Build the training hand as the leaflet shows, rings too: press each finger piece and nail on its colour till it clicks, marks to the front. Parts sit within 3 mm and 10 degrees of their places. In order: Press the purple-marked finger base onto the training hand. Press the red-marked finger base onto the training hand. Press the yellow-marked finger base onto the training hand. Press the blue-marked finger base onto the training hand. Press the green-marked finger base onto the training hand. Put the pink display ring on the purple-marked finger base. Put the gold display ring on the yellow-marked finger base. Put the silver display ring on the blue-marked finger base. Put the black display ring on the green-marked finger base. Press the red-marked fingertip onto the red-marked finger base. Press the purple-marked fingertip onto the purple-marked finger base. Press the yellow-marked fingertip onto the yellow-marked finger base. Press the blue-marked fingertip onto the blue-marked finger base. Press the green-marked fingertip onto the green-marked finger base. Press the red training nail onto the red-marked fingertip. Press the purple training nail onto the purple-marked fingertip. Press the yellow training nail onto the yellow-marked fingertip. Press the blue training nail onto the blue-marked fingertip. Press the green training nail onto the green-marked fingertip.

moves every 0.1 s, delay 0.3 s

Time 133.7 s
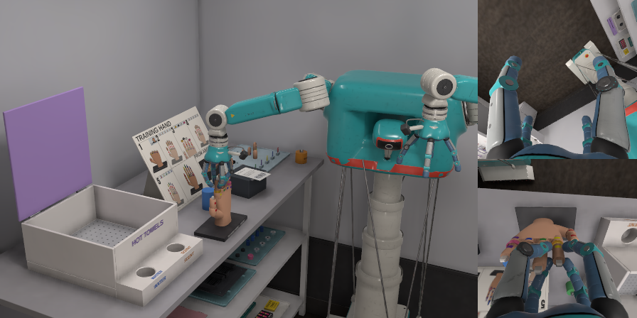C521 R486688687496600497407495464026t500480624i519500623m500520624r482500624e557614679 L627645615501600500406500535126t500573623i573500623m500427623r427500623e696607633

R505466532500498500500m500499499e499459519
R507479545500498500500e498470516
R508488551501498499500e495478513
R508492553501497500500e492482513
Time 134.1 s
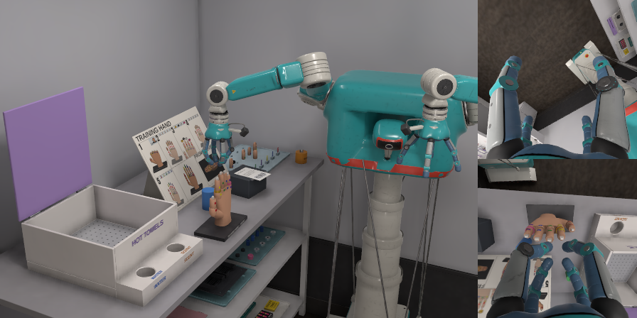C521 R487670692496600496407495463025t500481624i519500623m500520624r481500624e558598685 L627645615501600501406500535126t500573623i573500623m500427623r427500623e696607633

R508493553501497500500e490483514
R508493553501497500500e487483516
R508493553501497500500e485482518
R509493553501497500500
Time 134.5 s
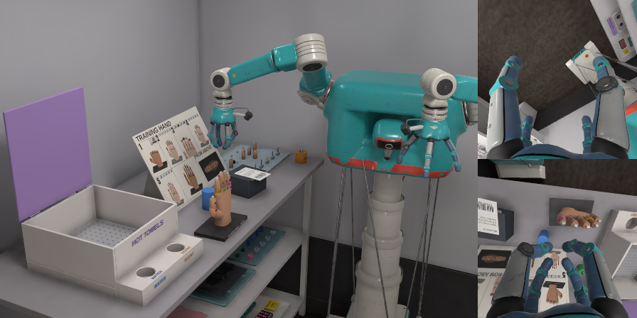C521 R490666714497600497409496459024t500481624i519500623m500519623r481500624e556586691 L627645615501600501406500535126t500573623i573500623m500427623r427500623e696606633

R508493554501497500500
R508493554501496500500e479483526
R508494553501496500500e479483529
R509494553501497500500e479485531
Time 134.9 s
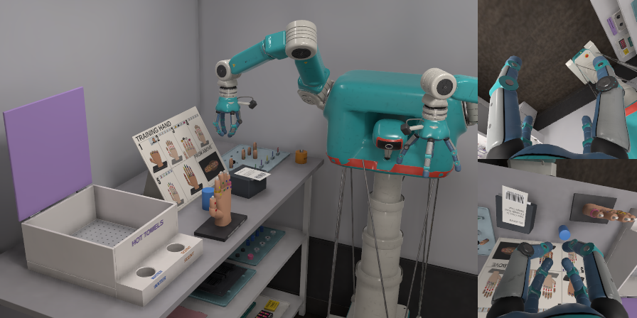C521 R494663737498600497411497455024t500481624i519500623m500519623r481500624e550578699 L627645615501600501406500535126t500573623i573500623m500427623r427500623e696607633

R509494554501497499500e478487532
R508494553501496499500e478488534
R508496553501496500500e479490537
R508499553501497500500e479492539
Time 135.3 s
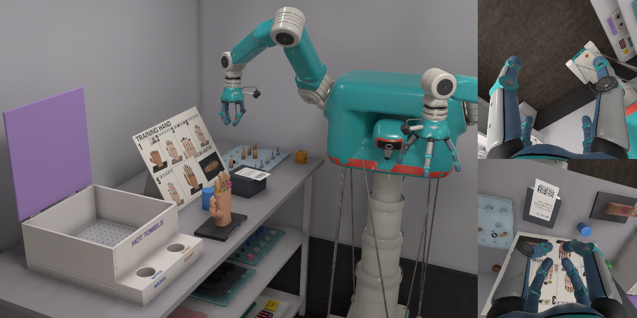C521 R498661760498600498413497450024t500481624i519500623m500519623r481500624e541571712 L627645615501600501406500535126t500573623i573500623m500427623r427500623e696607633

R508503554501497500500
R508508553501497500500
R508514551501497500500
R508520548501496500500
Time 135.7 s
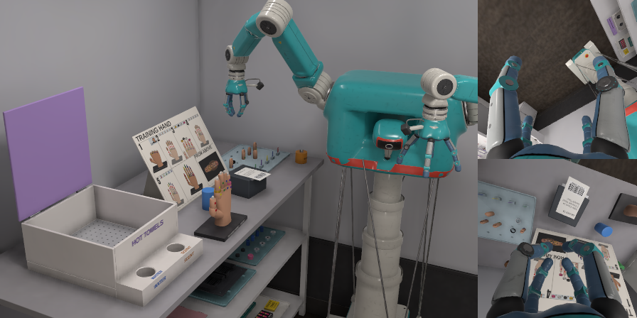C521 R501660783499600498416498445024t500481624i519500623m500519623r481500624e531566728 L627645615501600501406500535126t500573623i573500623m500427623r427500623e696607633

R507526545501496500500e473517542
R506533540501497500500e468528535
R505539534501498500500e471530535
R504543528501498500500e476531535
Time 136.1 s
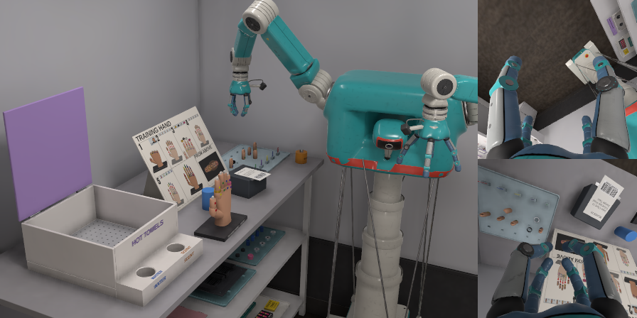C521 R505667805500600499420499440024t500481624i519500623m500519623r481500624e521567749 L627645615501600501406500535126t500573623i573500623m500427623r427500623e696606633

R503546522501497500500e477535531
R502547516501497500500e481535528
R501547511501498500500e485534526
R501543506e489531522
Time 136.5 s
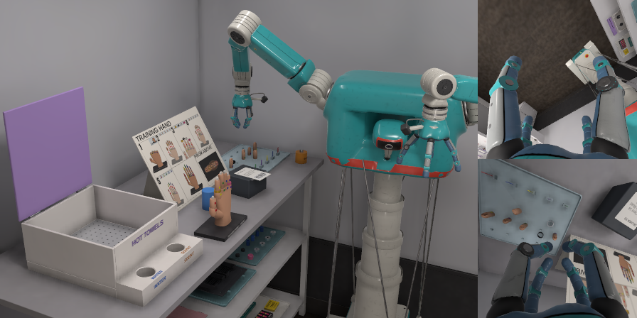C521 R507685819500600499422500437024t500481624i519500623m500519623r481500624e508580765 L627645615501600501406500535126t500573623i573500623m500427623r427500623e696607633

R501535504500499500500
R500525502
R500517500
R500510500
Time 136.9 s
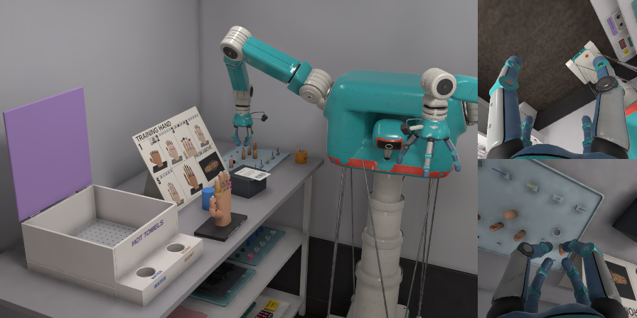C521 R508705823501600500424501435024t500481624i519500623m500519623r481500624e501595776 L627645615501600500406500535126t500573623i573500623m500427623r427500623e696607633

hold
hold
hold
hold
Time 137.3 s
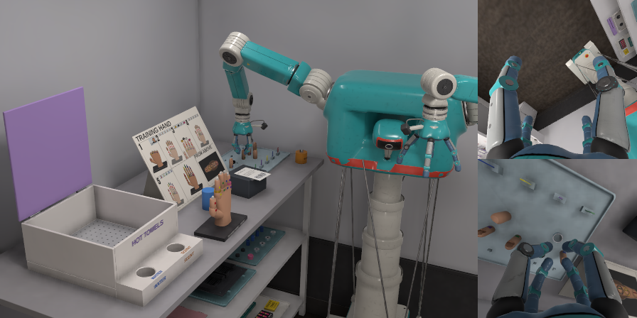C521 R508712824501600500424501435024t500481624i519500623m500519623r481500624e500601780 L627645615501600500406500535126t500573623i573500623m500427623r427500623e696607633

hold
R501507500500500501500t500497499i503500500m500504500r497500499
R501514499
R500518499r497500500
R500520500
R500520500500499501500
